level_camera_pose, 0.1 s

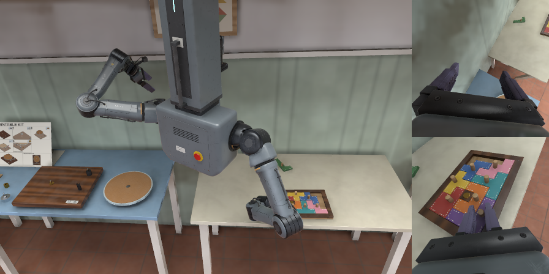R 357 1290 1233, 68 62 40, 50 0 -86, 23. L -355 733 1683, 51 77 39, 26 29 -92, 94. Base. Camera 1333, -3 55 83, 100 6 0
R589822558568562540550500414023 L411683671551577539526529408094 B500500500

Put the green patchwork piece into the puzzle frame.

R590819558568562539550500414023
